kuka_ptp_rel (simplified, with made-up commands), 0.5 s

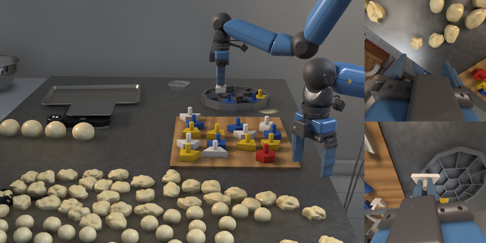R joints 55 21 86 1 -107 -30, 357 -608 114, 1 1 -100, -41 -91 -1, 14. L joints -4 27 79 0 -105 4, 591 178 122, 0 0 -100, 0 -100 0, 94. Torso joints 721. Base. Camera 1429 1078 644, -45 -83 -33, -88 47 0

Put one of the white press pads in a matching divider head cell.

R: PTP_REL {A1 9.95, A2 6.17, A3 -10.47, A4 0.21, A5 4.32, A6 -12.21}
R: GRIP(6.6)
L: PTP_REL {A1 0.02, A2 0.03, A3 -0.07, A4 0.01, A5 0.03, A6 -0.02}
